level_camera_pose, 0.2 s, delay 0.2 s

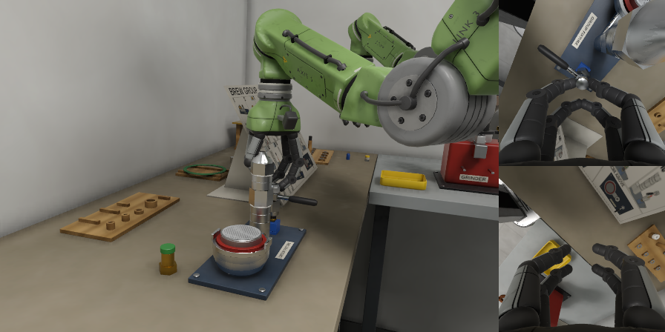R 318 117 1137, 0 100 0, -47 0 88, 31, tips 18 -23 146, 18 24 147, -18 24 147, -18 -24 147. L 46 187 692, 0 100 1, -97 0 -24, 13, tips 19 15 145, 18 -14 145, -18 -4 144, -18 4 144. Base. Camera 287, 1 22 97, 100 -3 0
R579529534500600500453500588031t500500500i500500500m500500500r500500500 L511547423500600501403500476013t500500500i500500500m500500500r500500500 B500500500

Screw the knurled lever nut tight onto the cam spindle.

L512546423500600500401500488000t499459470i500555444m500550443r500450443
